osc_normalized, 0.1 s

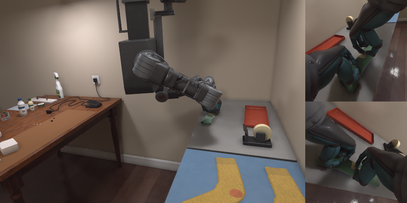R 393 106 31, -11 6 -99, 84 -53 -12, 0, tips 16 38 106, 20 50 108, 7 45 63, -10 44 55. L 424 153 11, -29 -16 -94, -50 87 0, 4, tips 18 -33 107, 18 -61 108, 7 -44 74, -10 -40 67. Base. Camera 96 -1162 561, -4 95 -32, 100 2 -8

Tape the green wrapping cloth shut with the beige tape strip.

[-0.010, 0.003, -0.029, -0.007, -0.009, 0.000, 0.99, 0.000, 0.000, 0.000, 0.000, 0.000, 0.000, 0.000, 0.000, 0.000, 0.000, 0.000, 0.000, 0.000, 0.000, 0.000, 0.000, 0.000, 0.000, 0.91, 0.000, 0.000, 0.000, 0.000, 0.000, 0.000, 0.000, 0.000, 0.000, 0.000, 0.000, 0.000, 0.000, 0.000, 0.000]
